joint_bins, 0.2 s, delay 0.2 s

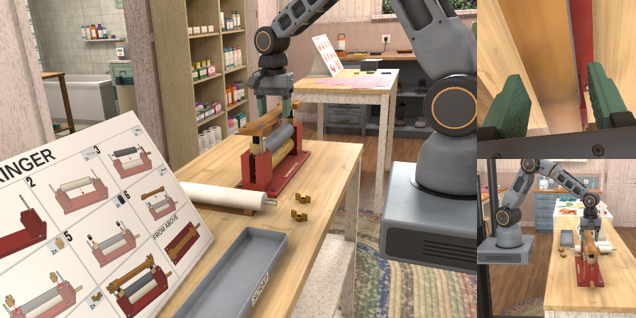R joints 20 23 100 0 57 -110, 488 -153 174, -1 0 -100, 100 -1 -1, 56. Torso joints 480. Base. Camera 145 838 420, 40 -85 -34, -91 -40 -6

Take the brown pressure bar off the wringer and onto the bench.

128 128 128 128 128 128 43 128 128 128 128
